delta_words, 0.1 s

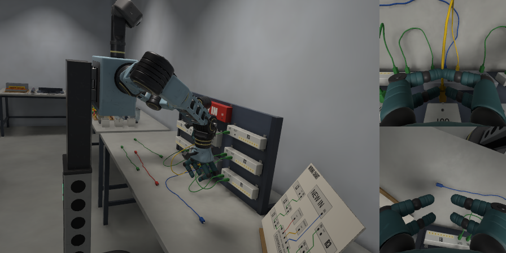R 75 416 937, 1 100 2, -68 0 73, 24, tips 19 -20 109, 19 20 109, -19 20 109, -19 -20 109. L 90 401 1324, 4 100 2, -44 0 90, 0, tips 19 4 107, 19 -6 107, -19 -11 108, -19 11 108. Base. Camera 589, 2 22 97, 100 -9 0

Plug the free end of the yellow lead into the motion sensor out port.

R right 0 open 1t500499500i500500500m500500500r500500500 L right 8 up 1 away 4 cw 1t500487487i500520479m500521479r500479479 B500500500
